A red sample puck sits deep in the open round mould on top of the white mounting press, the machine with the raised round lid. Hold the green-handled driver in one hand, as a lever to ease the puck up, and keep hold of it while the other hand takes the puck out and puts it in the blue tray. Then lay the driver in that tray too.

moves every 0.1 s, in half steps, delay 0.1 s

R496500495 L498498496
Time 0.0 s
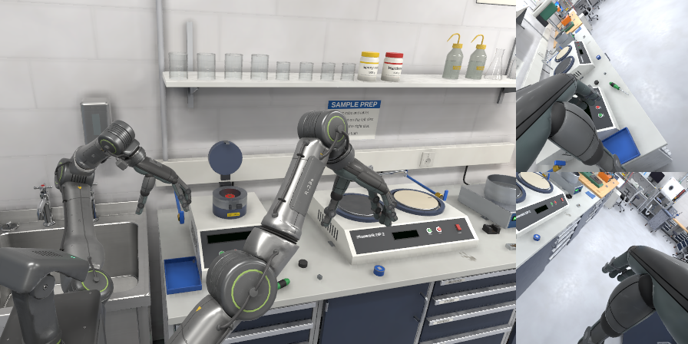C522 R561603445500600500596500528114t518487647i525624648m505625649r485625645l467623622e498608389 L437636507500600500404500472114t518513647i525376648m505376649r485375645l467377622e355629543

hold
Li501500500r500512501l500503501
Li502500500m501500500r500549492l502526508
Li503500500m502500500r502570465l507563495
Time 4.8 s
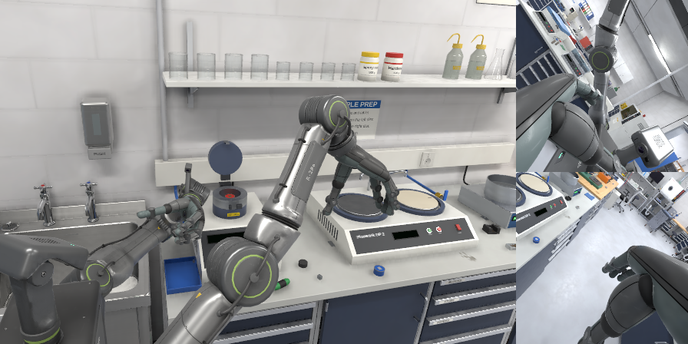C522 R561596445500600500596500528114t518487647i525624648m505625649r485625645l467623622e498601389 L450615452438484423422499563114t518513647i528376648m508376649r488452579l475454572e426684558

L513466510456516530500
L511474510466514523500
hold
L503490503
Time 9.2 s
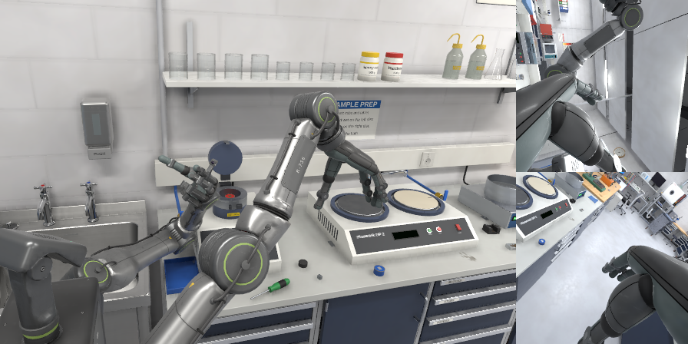C522 R557596451501600499595500530114t518487647i525624648m505625649r485625645l467623622e496600392 L458585466444435449430505571114t518513647i528376648m508376649r488452579l475454572e438688553

R503502486 L508498482500502500500
L511500489
L512504502
R497506519 L506508519
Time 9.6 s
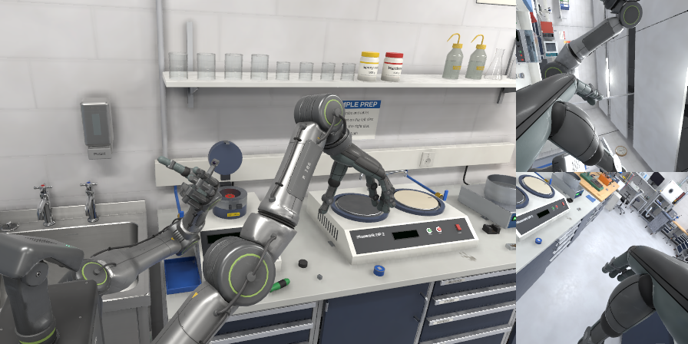C522 R559596444500600500596500529114t518487647i525624648m505625649r485625645l467623622e497601390 L459584459442436449431505572114t518513647i528376648m508376649r488452579l475454572e441688551

R492506532e494498507 L499502524498500501500
R491504536e493498503 L498498527
R492502534497500499500e494498502 L501492523
R492500532 L500488520
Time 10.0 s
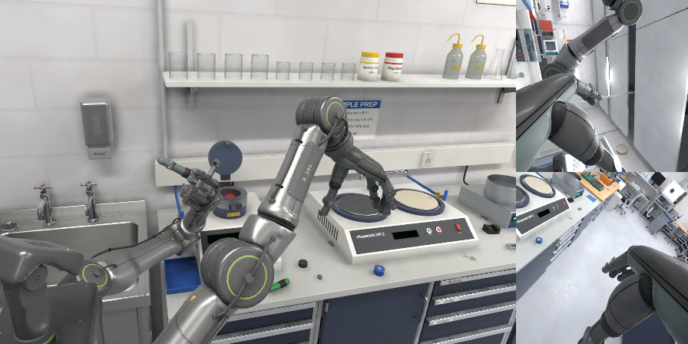C522 R559597445500600500595500530114t518487647i525624648m505625649r485625645l467623622e495600391 L460584458441437450432505573114t518513647i528376648m508376649r488452579l475454572e441688551

L496488521
R493498520 L492502516500500500500
R504494488 L499496487
R514498466 L508494468502502499500
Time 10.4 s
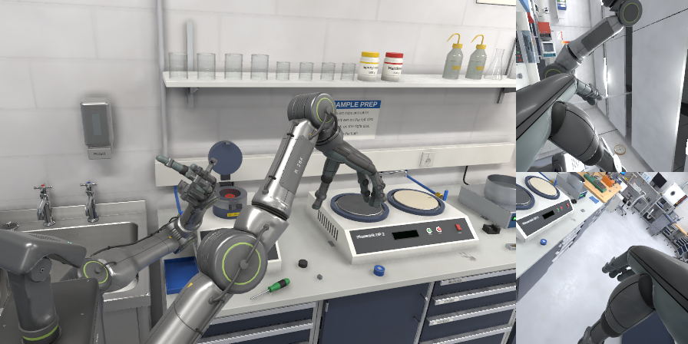C522 R556596453501600498595499531114t518487647i525624648m505625649r485625645l467623622e495600393 L456585465442436450431507572114t518513647i528376648m508376649r488452579l475454572e438687553

R516504470 L516496470
R510502478 L513498475
R501502502 L503500501500500500500
R492502518 L499504513
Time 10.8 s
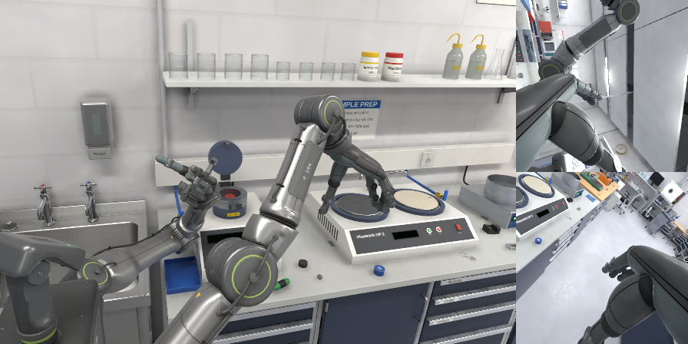C522 R559596445501600500596500529114t518487647i525624648m505625649r485625645l467623622e498602390 L458583460441437450432506573114t518513647i528376648m508376649r488452579l475454572e440686552

R487504531 L497506525
R488504529
R491502525
R487498527 L490504528498498501500
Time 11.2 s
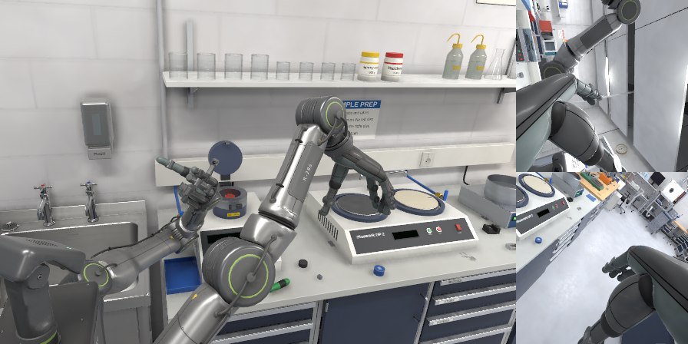C522 R558597449500600499595500530114t518487647i525624648m505625649r485625645l467623622e495600392 L458584462441436450431506572114t518513647i528376648m508376649r488452579l475454572e438687552

R498500501500500500500 L495500504500500500500
R509504481 L502500490
R514506477 L509500485
R509502481
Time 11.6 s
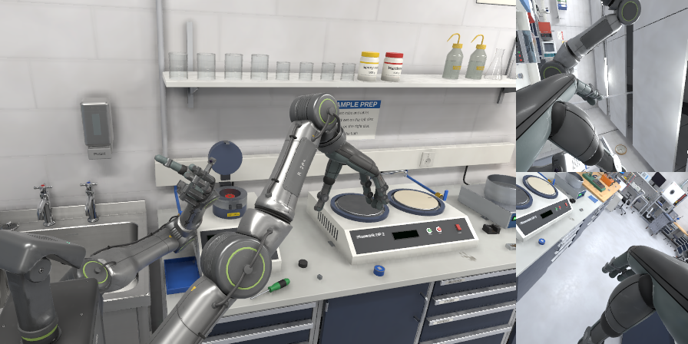C522 R557597450501600499595500530114t518487647i525624648m505625649r485625645l467623622e497602392 L456584464442436449431506572114t518513647i528376648m508376649r488452579l475454572e438687553

R507502486 L509500490
L512500493
Rr500498500
Ri502500500m501500500r500477500l501491504
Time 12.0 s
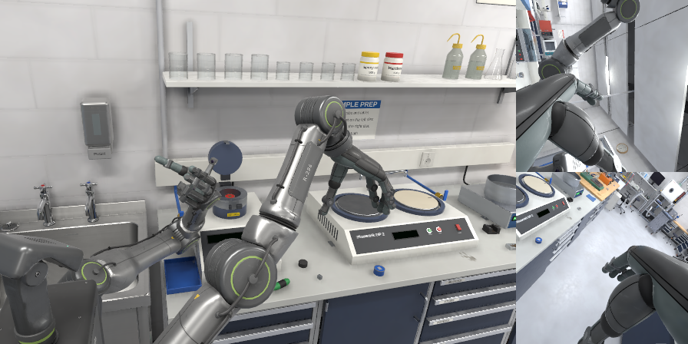C522 R559597444500600500596500529114t518487647i525624648m505625649r485625645l467623622e498602390 L458583458441438449432506573114t518513647i528376648m508376649r488452579l475454572e442687551

R493504529497500499500i503500500m502500500r501439483l504458506 L500510530
R492504534m502500500r503428448l508429483 L499510535
R500502520498500501500m502500500r503452438l507437449 L499504524498500501500
R499498518r502484459l505468448 L495504524
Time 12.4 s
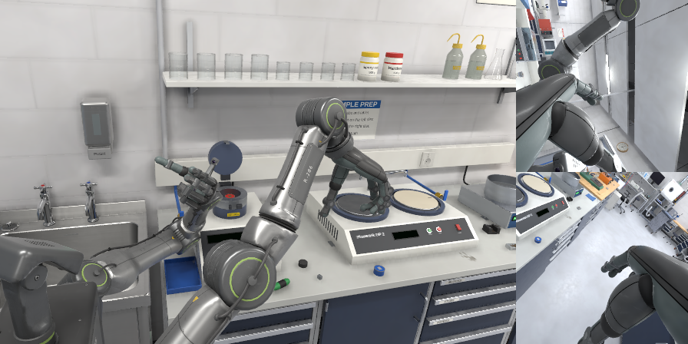C522 R559597445500600500596500529114t518487647i528624648m507625649r488548597l474550605e497601391 L458583458440438450432506573114t518513647i528376648m508376649r488452579l475454572e441687551

Rl501495469
R500498520r500500497l500503491
Rr500500497l500501496 L496504526
R496498521l500501497 L494504522
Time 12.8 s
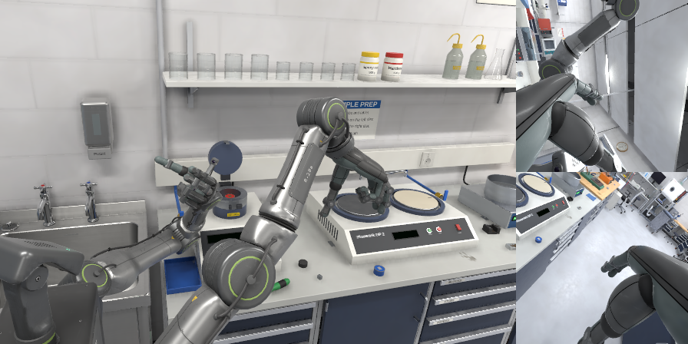C522 R558597447500600500595500530114t518487647i528624648m508625649r488547582l475547573e496601392 L457583461440437450432507573114t518513647i528376648m508376649r488452579l475454572e439686552

R502498504r500500497 L498500505500500500500
R509500485 L505498485
R511502480 L510498483
R508504488r500501499 L511500485500502500500
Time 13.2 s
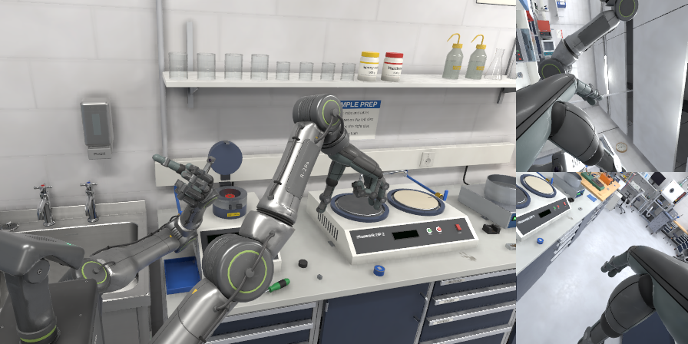C522 R559597448500600500596500529114t518487647i528624648m508625649r488547579l475547571e498602391 L456583462440438450432507573114t518513647i528376648m508376649r488452579l475454572e440686552

R502502495
R499502509 L499502513498500501500
R501506523 L506510534499496503500
R500508530 L508514544500492504500
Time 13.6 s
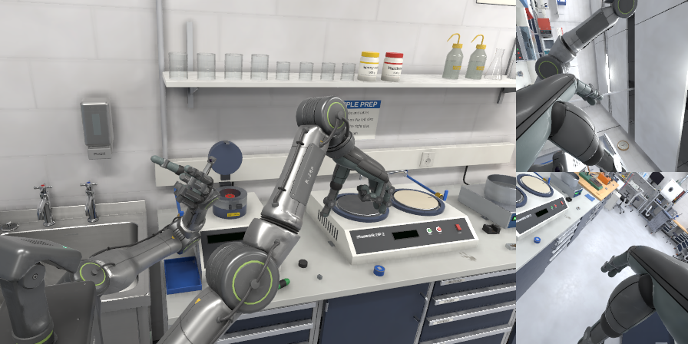C522 R560597444500600500596500529114t518487647i528624648m508625649r488548579l475547571e498602390 L456583458439438450433507574114t518513647i528376648m508376649r488452579l475454572e442687551

R500500520 L500504522498500501500
L498504522
R503500518
R501500519
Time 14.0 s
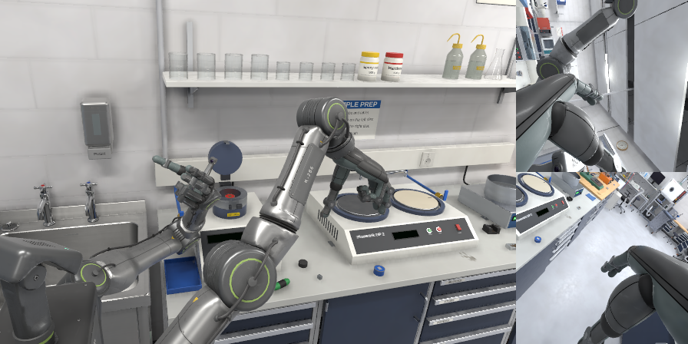C522 R559597444500600500596500529114t518487647i528624648m508625649r488548579l475547571e498602390 L456583459439438450433507574114t518513647i528376648m508376649r488452579l475454572e441686551

hold
L499502509
L504502498
hold
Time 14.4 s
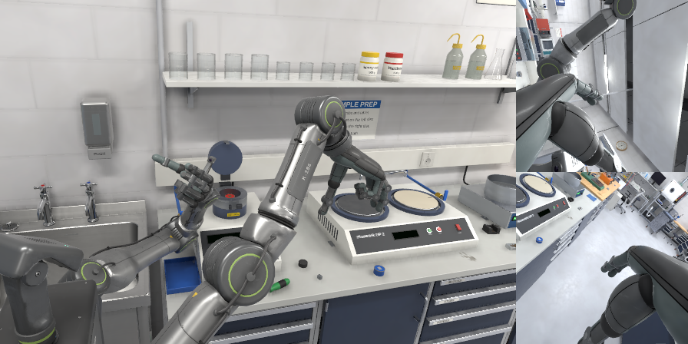C522 R559597446500600500596500529114t518487647i528624648m508625649r488548579l475547571e498602391 L455583462439438450432508573114t518513647i528376648m508376649r488452579l475454572e440686552

L500500504
L496500500500500500500
L491498495
L486496493
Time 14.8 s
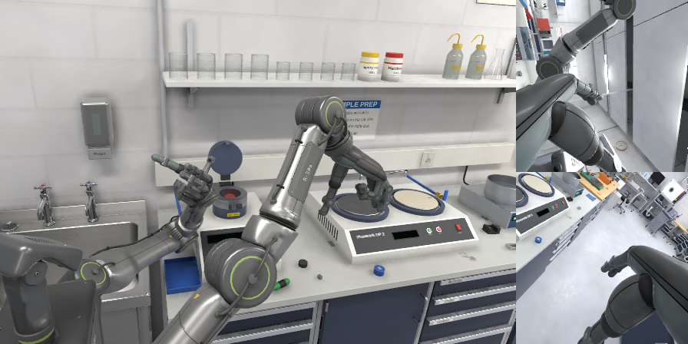C522 R559597445500600500596500529114t518487647i528624648m508625649r488548579l475547571e499602390 L454583461439438450432507573114t518513647i528376648m508376649r488452579l475454572e440686552

L504502505500500500500
L508502508503496501500
R502502504 L504502505500500500500
L500502504
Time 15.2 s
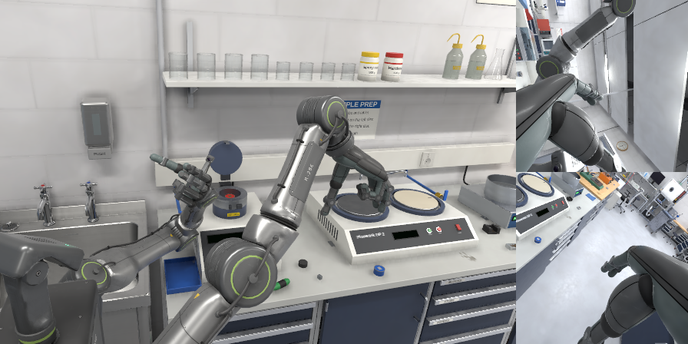C522 R560597445500600500596500529114t518487647i528624648m508625649r488548579l475547571e499602390 L455583461440438449432507573114t518513647i528376648m508376649r488452579l475454572e440685553

hold
R498500505 L496500506
hold
L496498502
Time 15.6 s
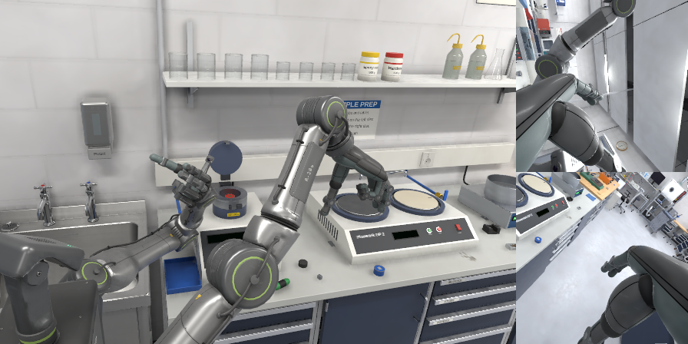C522 R559597445500600500596500529114t518487647i528624648m508625649r488548579l475547571e499602390 L454583461439438450432507573114t518513647i528376648m508376649r488452579l475454572e440685552

L490496498
R500500506 L484496494
R500500504 L484496494
L502500504
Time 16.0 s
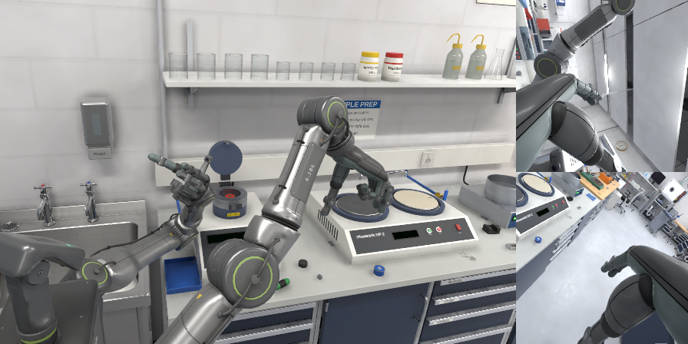C522 R560597446500600499596500529114t518487647i528624648m508625649r488548579l475547571e499602390 L453582460439438450432507573114t518513647i528376648m508376649r488452579l475454572e439683553

L507502506502498499500
L507502506504494500500
L504502505507490501500
L497500503509486501500
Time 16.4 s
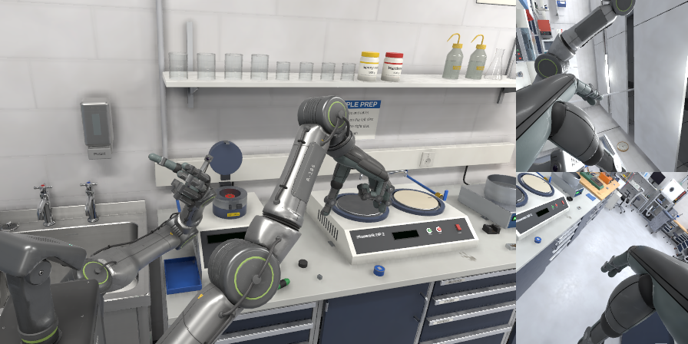C522 R561597446500600499596501529114t518487647i528624648m508625649r488548579l475547571e499602390 L454583461441438448431506572114t518513647i528376648m508376649r488452579l475454572e438682554

L491496495513482501500
L489496489515480500500
L491496489515480500500
L497498493513482501500
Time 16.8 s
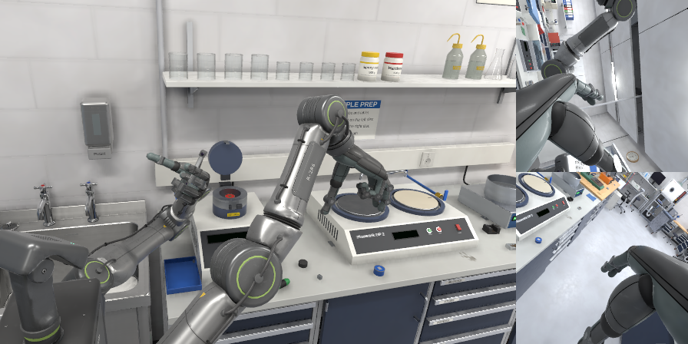C522 R560596446500600499596500529114t518487647i528624648m508625649r488548579l475547571e500603390 L453582460446442438424501565114t518513647i528376648m508376649r488452579l475454572e428675558

L498500496512484502500
L499500498510486502500
hold
hold
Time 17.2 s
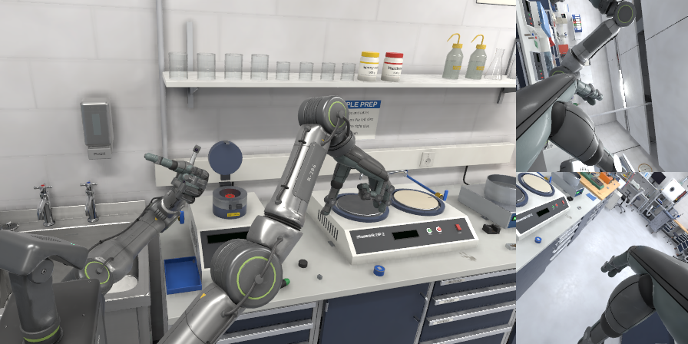C522 R560597447500600499596501529114t518487647i528624648m508625649r488548579l475547571e499602390 L454583460452445432419497559114t518513647i528376648m508376649r488452579l475454572e419669561

L498498494502498499500
hold
hold
hold
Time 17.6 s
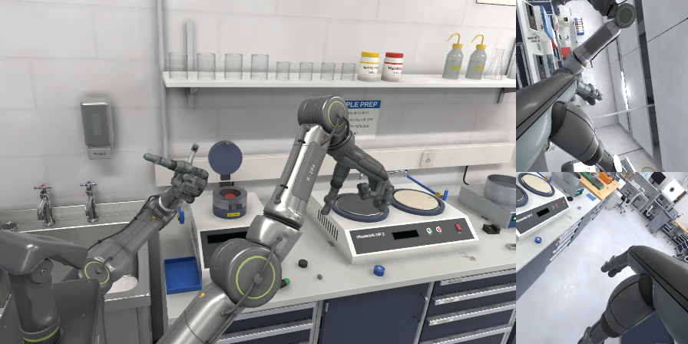C522 R560597447500600499596500529114t518487647i528624648m508625649r488548579l475547571e499602390 L454583460452446431419497558114t518513647i528376648m508376649r488452579l475454572e419669561

L497498497 E500499
E502485
R496500495 E506457
E511422
E515391
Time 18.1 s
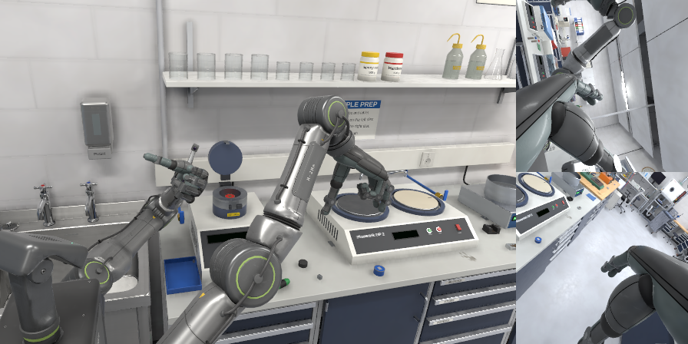C522 R560597447500600499596500529114t518487647i528624648m508625649r488548579l475547571e499602390 L454583460452446431419497558114t518513647i528376648m508376649r488452579l475454572e419669561

E518375
E517377
E515397
E510431
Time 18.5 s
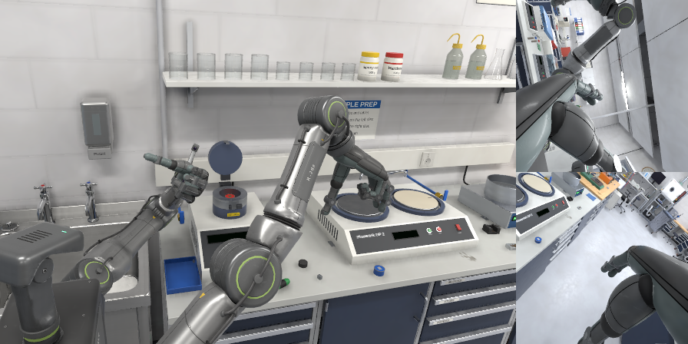C522 R560597447500600499596500529114t518487647i528624648m508625649r488548579l475547571e499602390 L454583460452446431419497558114t518513647i528376648m508376649r488452579l475454572e419669561

hold
hold
hold
hold
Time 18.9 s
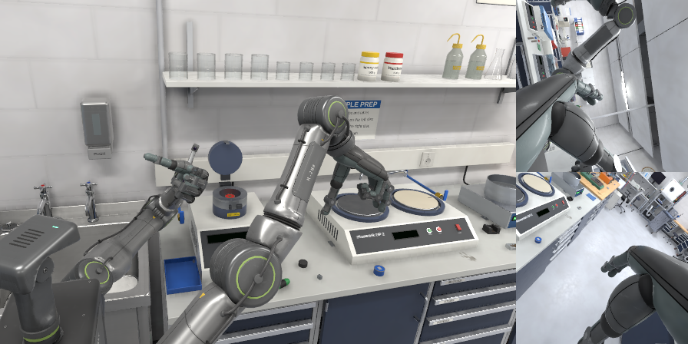C522 R560597447500600499596500529114t518487647i528624648m508625649r488548579l475547571e499602390 L454583460452446431419497558114t518513647i528376648m508376649r488452579l475454572e419669561

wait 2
E500501
E497514
E492541
E486576
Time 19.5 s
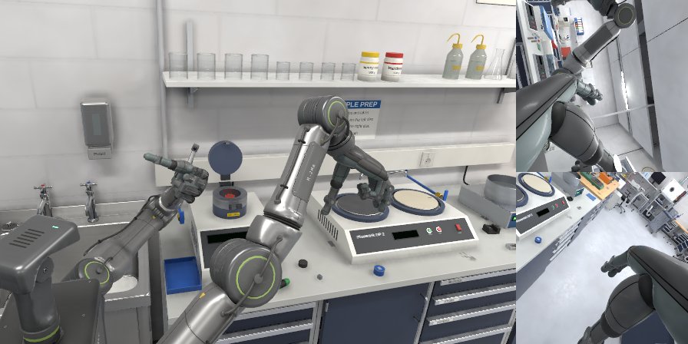C522 R560597447500600499596500529114t518487647i528624648m508625649r488548579l475547571e499602390 L454583460452446431419497558114t518513647i528376648m508376649r488452579l475454572e419669561

E481608
E477628
E476632
E478618
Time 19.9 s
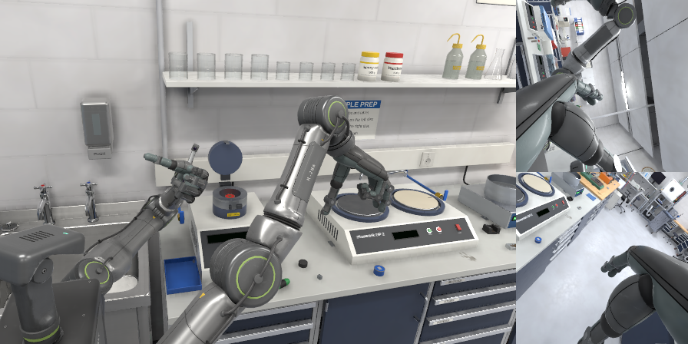C522 R560597447500600499596500529114t518487647i528624648m508625649r488548579l475547571e499602390 L454583460452446431419497558114t518513647i528376648m508376649r488452579l475454572e419669561

E484589
hold
hold
hold
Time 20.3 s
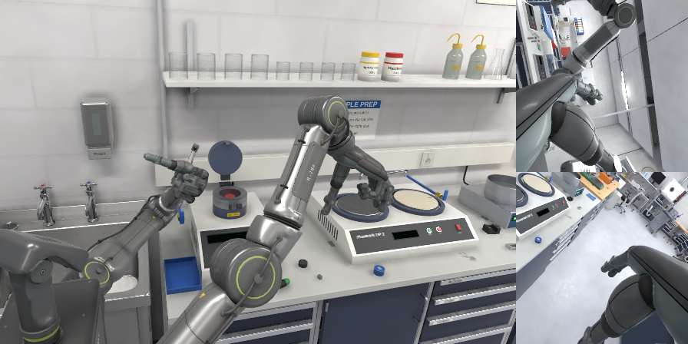C522 R560597447500600499596500529114t518487647i528624648m508625649r488548579l475547571e499602390 L454583460452446431419497558114t518513647i528376648m508376649r488452579l475454572e419669561

hold
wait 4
R496494495e496492502 L496492497
R496486495e496484502 L496484497e502492499
R496474495e496472502 L496474497e502480499
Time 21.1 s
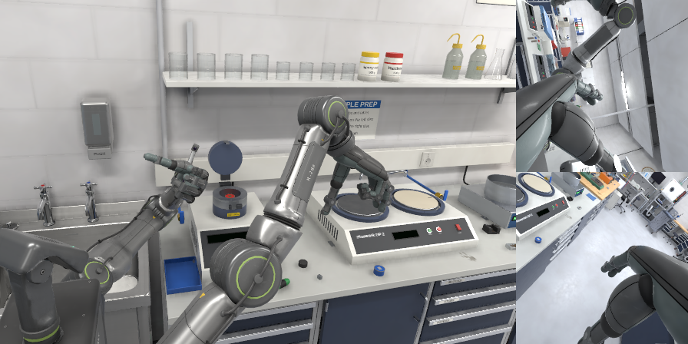C522 R560597447500600499596500529114t518487647i528624648m508625649r488548579l475547571e499602390 L454582460452446431419497558114t518513647i528376648m508376649r488452579l475454572e419668561

R496464495e496462502 L497464495e504470498
R497454495e496452502 L497452495e504460498
R497444495e492438502 L498442496e504452500
R497434495e480422500 L498432496e506444499
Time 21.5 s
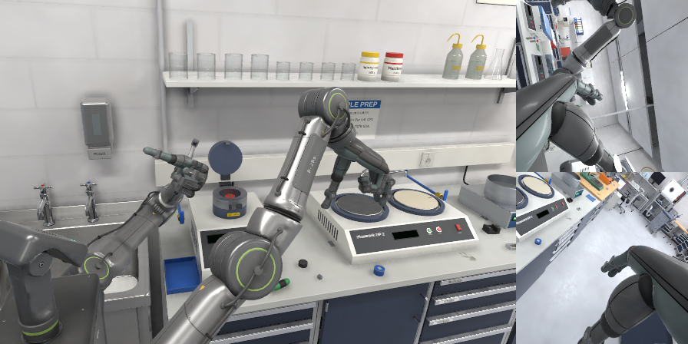C522 R560591447500600499596500529114t518487647i528624648m508625649r488548579l475547571e499595390 L454577460452446431419497558114t518513647i528376648m508376649r488452579l475454572e419662561

R495426494e469408499 L496426497e508440498
R495430494e476414500 L496430497e508442498
R495436494e485426500 L496436497e506446499
R497440495e492434502 L498440496e504448498
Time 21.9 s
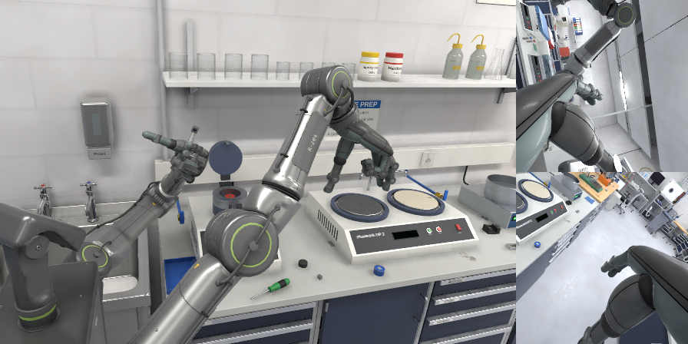C522 R560580447500600499596501529114t518487647i528624648m508625649r488548579l475547571e496583389 L454566460452446431419497558114t518513647i528376648m508376649r488452579l475454572e420652561

R500442496e496438502 L500440496e502446499
R497440495e499440503 L498438496e502444499
R495438494e495434503 L498436496e502444499
R495440494e499440503 L496438495e502446499
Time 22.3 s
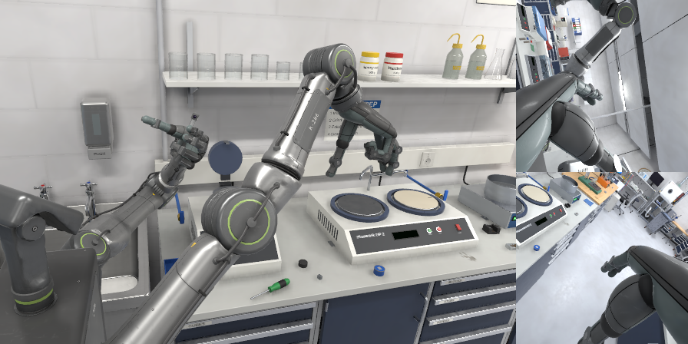C522 R560571447500600499596501529114t518487647i528624648m508625649r488548579l475547571e496573389 L454557460452446431419497558114t518513647i528376648m508376649r488452579l475454572e420643561

R495438494e492434502 L496436495e504446498
R495442494e499440503 L496440497e502446499
R496442495e499442503 L498440496e502448499
R495442494e497440504 L498438496e502446499
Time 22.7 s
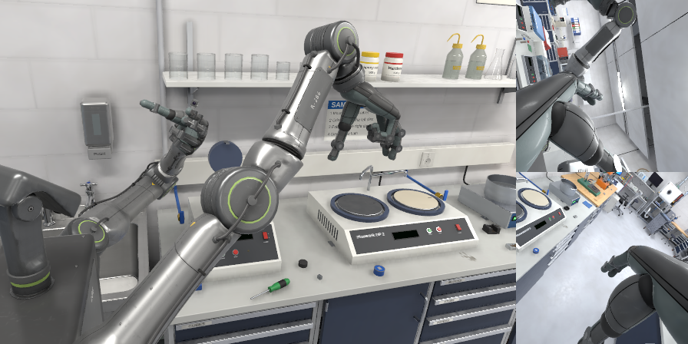C522 R560562447500600499596500529114t518487647i528624648m508625649r488548579l475547571e496564389 L454548460452446431419497558114t518513647i528376648m508376649r488452579l475454572e420634561

R496442495e495438503 L498438496e504446498
R495442494e499442503 L497440495e502448499
R495440494e496438502 L496438495e502446499
R495442494e501444502 L496440495e500446500
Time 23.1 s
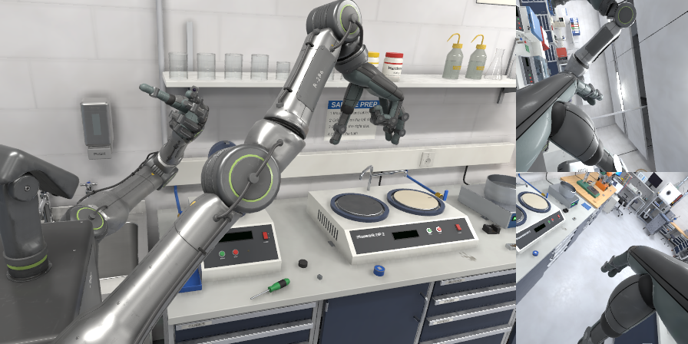C522 R560553447500600499596501529114t518487647i528624648m508625649r488548579l475547571e496555389 L454539460452446431419497558114t518513647i528376648m508376649r488452579l475454572e420625561

R497442493e494436501 L496438497e502446499
R497444493e496440502 L498442496e502448499
R495442494e494436501 L498440496e504448498
R495440494e495438503 L498440496e504448498
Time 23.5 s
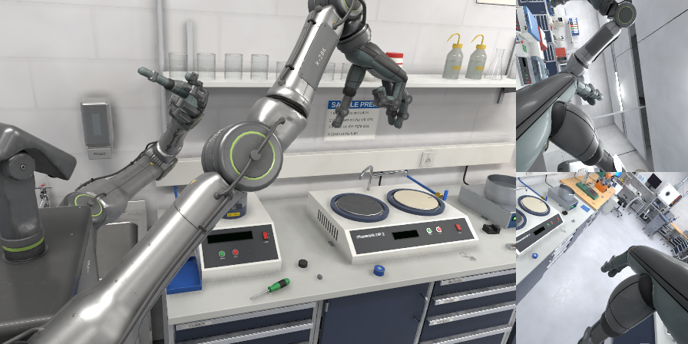C522 R560544447500600499596501529114t518487647i528624648m508625649r488548579l475547571e496546389 L454530460452446431419497558114t518513647i528376648m508376649r488452579l475454572e420616561

R495440494e499442503 L498440496e502446499
R495440494e499440503 L496438495e502446499
R495440494e496438502 L496438495e502446499
R495442494e496440502 L496438495e502446499
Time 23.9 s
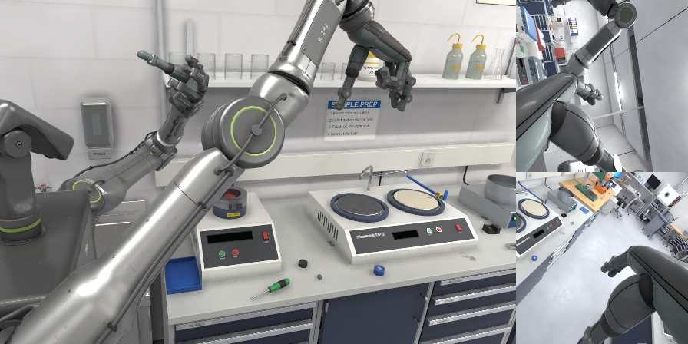C522 R560535447500600499596500529114t518487647i528624648m508625649r488548579l475547571e496537389 L454521460452446431419497558114t518513647i528376648m508376649r488452579l475454572e420607561

R495442494e495436503 L498438496e504446498
R495442494e496438502 L498438496e504446498
R495442494e499440503 L498438496e502446499
R495446494e510452502 L496442495e500448500
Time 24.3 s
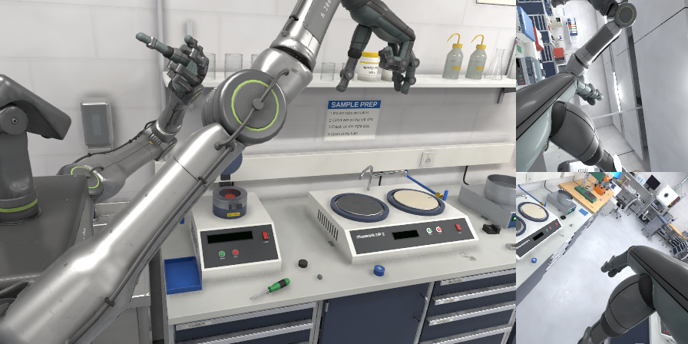C522 R560526447500600499596501529114t518487647i528624648m508625649r488548579l475547571e496528389 L454512460452446431419497558114t518513647i528376648m508376649r488452579l475454572e420598561

R495452494e521468503 L496450495e496452500
R497464493e521478503 L496460495e494462501
R497474493e512482503 L498472496e498474501
Re504484503
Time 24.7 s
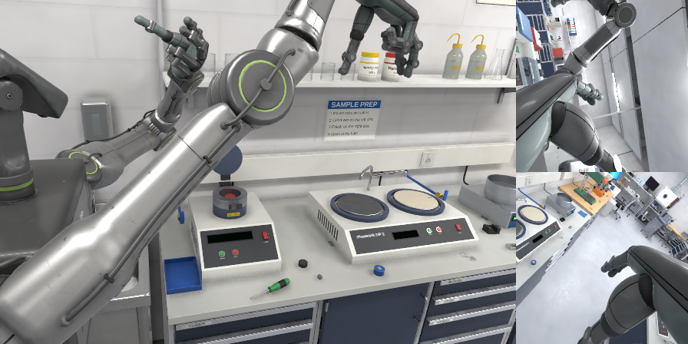C522 R560519447500600499596500529114t518487647i528624648m508625649r488548579l475547571e499525390 L454505460452446431419497558114t518513647i528376648m508376649r488452579l475454572e419591561

hold
hold
hold
L496496495
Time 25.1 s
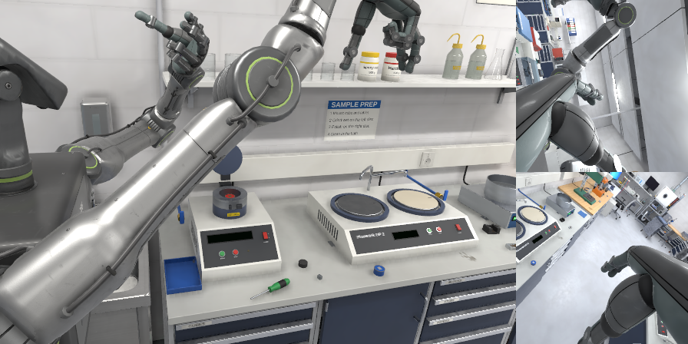C522 R560518447500600499596501529114t518487647i528624648m508625649r488548579l475547571e500524390 L454504460452446431419497558114t518513647i528376648m508376649r488452579l475454572e419590561

hold
hold
L519496509492496506500t500499500i500504501m500501500
L543494526483494515500t500496501i500507501m500505500
L576498549470488525500t500492501i500510500m500508500
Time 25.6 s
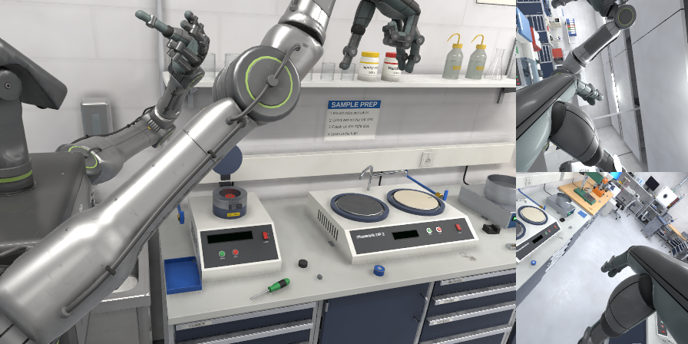C522 R560518447500600499596500529114t518487647i528624648m508625649r488548579l475547571e500524390 L456503461454443432418497557114t518511647i528380649m508377649r488452579l475454572e419591561

L600502568460484532500t500490501i500510500m500510500
L615510581455480536500t500489500i500510500m500511500
L618518586452480540500t500490500i500510500m500511500
L606524581457482536500t500490500i500510500m500511500
